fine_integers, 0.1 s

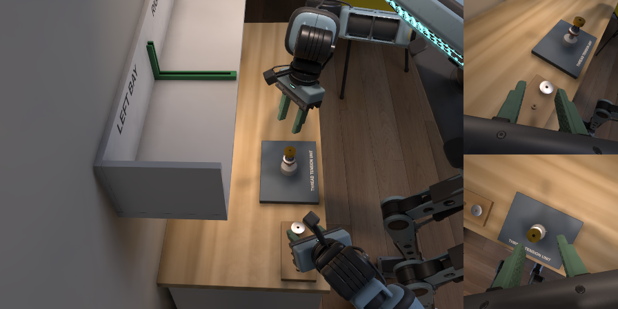R 497 -57 179, 22 19 -96, 56 -83 -4, 45. L 486 208 118, 27 -74 -62, -94 -34 -1, 42. Base. Camera 582 700 1020, 5 -62 -78, -100 -1 -6
49737,-5686,17902,-28681,-8712,-3985,4530,48597,20819,11764,20039,-14175,9851,4218,0,0,0

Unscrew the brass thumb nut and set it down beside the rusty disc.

49940,-4509,16042,-29816,-8227,-1891,4530,48575,20836,11742,20012,-14157,9876,4218,0,-3,-2
